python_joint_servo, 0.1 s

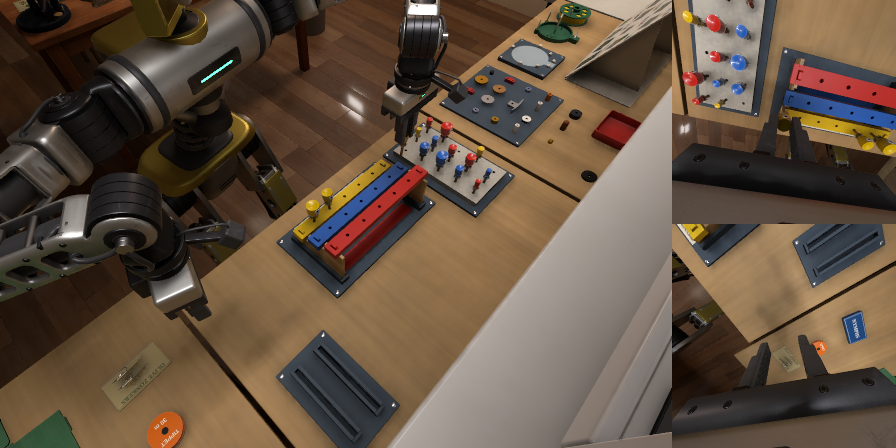R joints 103 74 -83 122 104 -105 -13, 340 -300 1023, 0 0 -100, 90 -44 0, 40. L joints 112 52 -105 116 103 -87 53, 391 202 975, 0 1 -100, -15 -99 -1, 17. Torso joints 375. Base. Camera 635 -351 1527, -34 44 -83, 81 59 -2
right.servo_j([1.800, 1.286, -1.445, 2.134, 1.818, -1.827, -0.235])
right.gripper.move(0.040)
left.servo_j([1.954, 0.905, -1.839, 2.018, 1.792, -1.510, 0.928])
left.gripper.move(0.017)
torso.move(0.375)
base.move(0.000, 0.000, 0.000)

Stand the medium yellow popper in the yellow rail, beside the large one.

left.servo_j([1.951, 0.789, -1.828, 2.077, 1.812, -1.460, 1.095])
left.gripper.move(0.010)
